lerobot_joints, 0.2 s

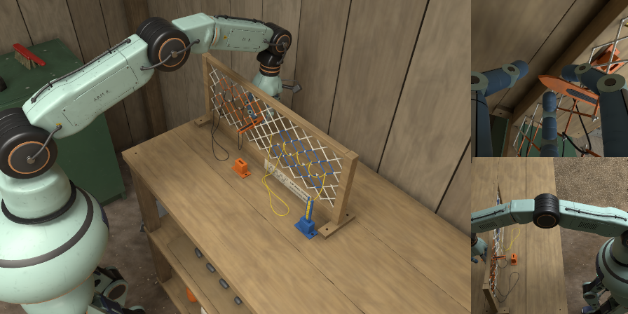R joints 2 60 45 -1 77 170, 644 -28 938, -14 -2 -99, -98 -14 14, 40, tips 0 -36 147, 21 12 147, -21 12 147. Torso joints 308. Base. Camera -58 -832 1742, 44 59 -68, 80 -60 -1
{"j1.pos": 2.0, "j2.pos": 60.4, "j3.pos": 45.2, "j4.pos": -1.1, "j5.pos": 77.2, "j6.pos": 170.2, "grip.pos": 28, "thumb_x.pos": 0.0, "thumb_y.pos": -35.6, "thumb_z.pos": 146.8, "index_x.pos": 21.1, "index_y.pos": 12.2, "index_z.pos": 147.0, "middle_x.pos": -21.4, "middle_y.pos": 12.2, "middle_z.pos": 147.1, "t1.pos": 307.9, "forward.pos": 0.0, "left.pos": 0.0, "turn_left.pos": 0.0}

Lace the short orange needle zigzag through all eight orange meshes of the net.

{"j1.pos": 1.9, "j2.pos": 61.1, "j3.pos": 44.1, "j4.pos": -1.2, "j5.pos": 78.1, "j6.pos": 169.8, "grip.pos": 29, "thumb_x.pos": 0.0, "thumb_y.pos": -35.6, "thumb_z.pos": 146.7, "index_x.pos": 21.2, "index_y.pos": 12.4, "index_z.pos": 147.0, "middle_x.pos": -22.2, "middle_y.pos": 12.1, "middle_z.pos": 147.9, "t1.pos": 307.9, "forward.pos": 0.0, "left.pos": -0.2, "turn_left.pos": 0.0}
